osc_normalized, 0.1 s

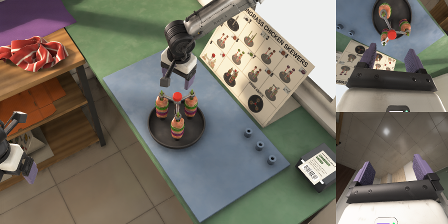R 598 19 396, 0 0 -100, 0 100 0, 94. L 185 373 297, 0 0 -100, -45 -89 0, 70. Base. Camera 917 436 1219, -54 -7 -84, -13 99 0

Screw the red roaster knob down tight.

done
